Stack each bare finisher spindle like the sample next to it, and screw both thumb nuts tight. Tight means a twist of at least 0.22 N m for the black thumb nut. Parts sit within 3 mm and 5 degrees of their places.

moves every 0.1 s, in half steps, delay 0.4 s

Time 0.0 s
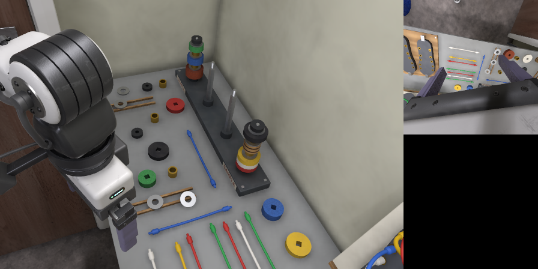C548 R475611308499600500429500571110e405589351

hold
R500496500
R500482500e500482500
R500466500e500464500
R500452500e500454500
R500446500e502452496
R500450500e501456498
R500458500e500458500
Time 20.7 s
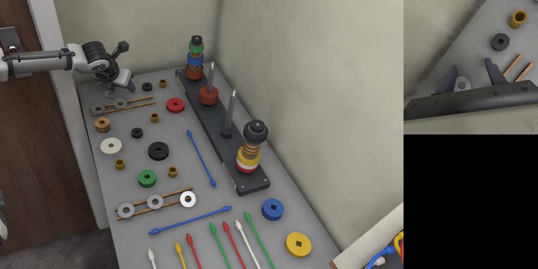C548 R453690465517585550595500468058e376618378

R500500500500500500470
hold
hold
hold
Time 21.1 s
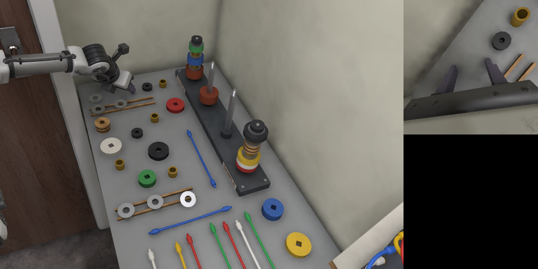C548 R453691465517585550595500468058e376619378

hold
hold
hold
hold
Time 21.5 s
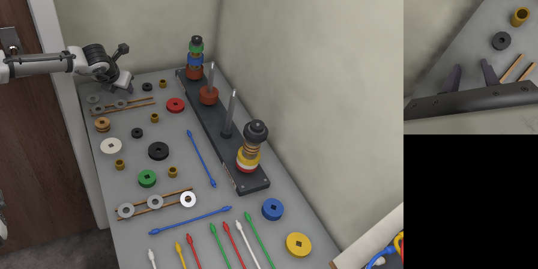C548 R453691465517585550595500468035e376619378

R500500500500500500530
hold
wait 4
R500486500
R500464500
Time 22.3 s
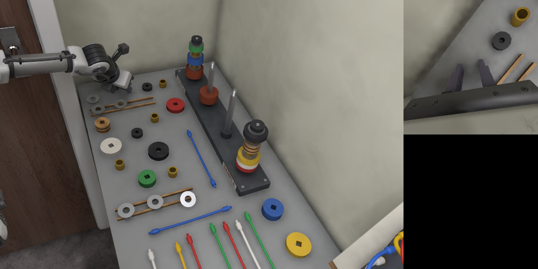C548 R453691465517585550595500468040e376619378

R500446500
R500440500e495460496
R500454500
R500478500
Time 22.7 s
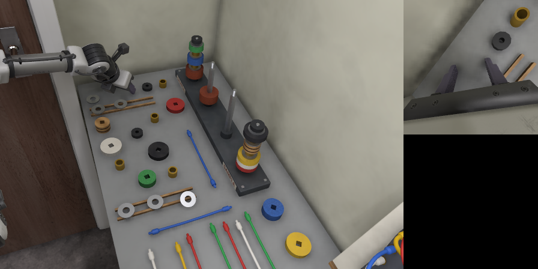C548 R453690465517585550595500468058e376618378

hold
hold
hold
R493498495500484500500
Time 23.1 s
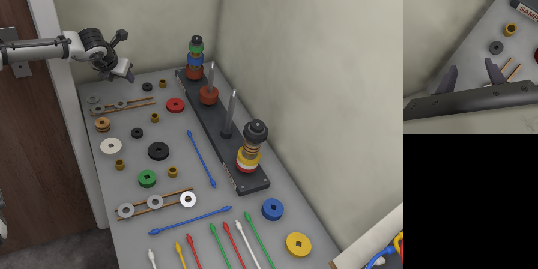C548 R453679465517585551595500468058e375611378

R484498491500470500500
R480498491500464500500
R480498491500462500500
R480498491500462500500
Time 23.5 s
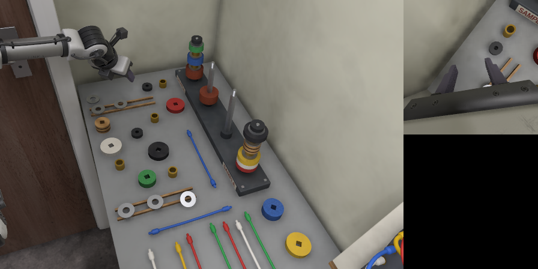C548 R452679465516585551595500469058e375611378

R481498489500462500500
R481498489500462500500e512492507
R481496489500464500500e514490508
R481498489500464500500e514492508
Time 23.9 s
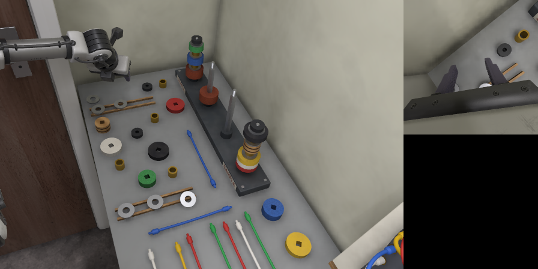C548 R448678463502585553600500496058e376610378

R481498489498462499500
R481498489498462499500
R481498489500462500500
R481498489500462500500
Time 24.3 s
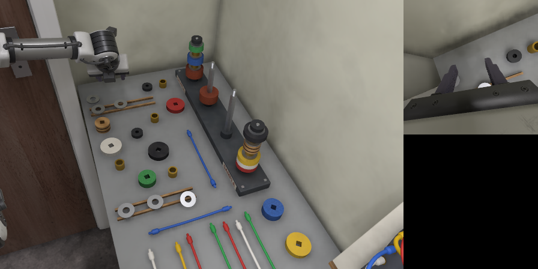C548 R444678461488585552597500523058e378609380

R481498489500464500500
R481500488500464500500
R481500488500462500500
R481498489500462500500
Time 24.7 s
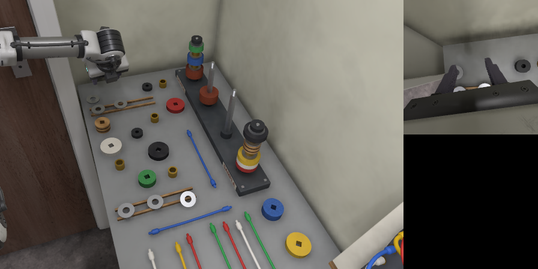C548 R440677459474585546587499549058e381609381

R481498489498464499500e518500510
R481500489497464501500e519500511
R481500488499462502500e518506510
R483502488500462500500e516510509
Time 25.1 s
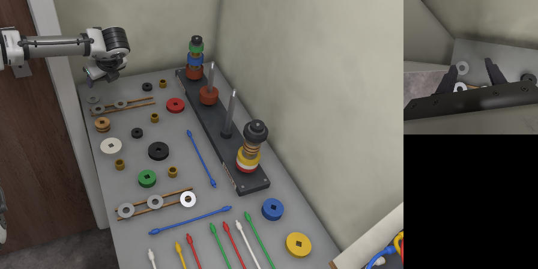C548 R436677456463585538570499571058e384610383

R483504488500462500500e511510505
R485508489500464500500e513508506
R488512493500466500500
R494508498500478500500
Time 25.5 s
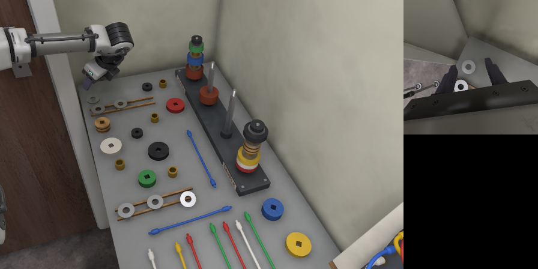C548 R432677454454585526548500587058e387611385

hold
hold
hold
R498522499500504500500
